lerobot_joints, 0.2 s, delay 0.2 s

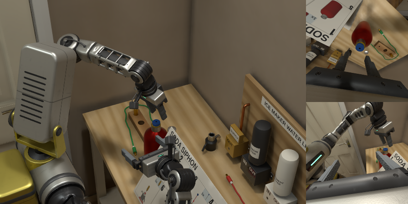R joints 39 37 -9 125 -62 76 -23, 324 -74 356, -10 98 -19, 99 9 -6, 110. L joints 118 35 -103 100 98 -82 78, 487 129 271, 30 -1 -95, -24 97 -9, 48. Torso joints 390. Base. Camera -150 -1076 1450, 35 69 -64, 89 -46 -1
{"right_j1.pos": 38.6, "right_j2.pos": 36.6, "right_j3.pos": -8.9, "right_j4.pos": 125.3, "right_j5.pos": -62.0, "right_j6.pos": 75.8, "right_j7.pos": -23.0, "right_grip.pos": 100, "left_j1.pos": 118.2, "left_j2.pos": 35.3, "left_j3.pos": -102.5, "left_j4.pos": 100.4, "left_j5.pos": 97.9, "left_j6.pos": -81.8, "left_j7.pos": 78.5, "left_grip.pos": 44, "t1.pos": 390.1, "forward.pos": 0.0, "left.pos": 0.0, "turn_left.pos": 0.0}

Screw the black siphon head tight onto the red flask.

{"right_j1.pos": 51.6, "right_j2.pos": 41.2, "right_j3.pos": -24.7, "right_j4.pos": 134.9, "right_j5.pos": -89.3, "right_j6.pos": 71.7, "right_j7.pos": 6.9, "right_grip.pos": 100, "left_j1.pos": 112.3, "left_j2.pos": 33.4, "left_j3.pos": -102.7, "left_j4.pos": 86.2, "left_j5.pos": 101.6, "left_j6.pos": -75.9, "left_j7.pos": 101.2, "left_grip.pos": 44, "t1.pos": 389.7, "forward.pos": 0.0, "left.pos": 0.0, "turn_left.pos": 0.0}
